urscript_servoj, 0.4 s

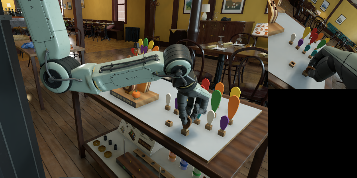R joints 10 3 103 29 -83 -49, 552 29 80, 0 0 -100, 75 67 0, 3, tips 20 43 148, 30 66 150, 8 65 150, -13 48 76. Torso joints 659. Base. Camera 370 -538 420, -2 93 -38, 100 2 1
servoj([0.1726, 0.0585, 1.7991, 0.4986, -1.4415, -0.8600])
rq_move(249)
set_thumb([0.020, 0.043, 0.148])
set_index([0.030, 0.066, 0.150])
set_middle([0.008, 0.065, 0.150])
set_ring([-0.013, 0.048, 0.076])
set_torso([0.659])
set_base([0.000, 0.000, 0.0000])

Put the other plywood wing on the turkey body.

servoj([0.1716, 0.0702, 1.8635, 0.5241, -1.5299, -0.7957])
rq_move(255)
set_thumb([0.021, 0.062, 0.142])
set_index([0.029, 0.057, 0.147])
set_middle([0.007, 0.056, 0.146])
set_ring([-0.013, 0.049, 0.071])
set_base([0.000, 0.000, -0.0004])
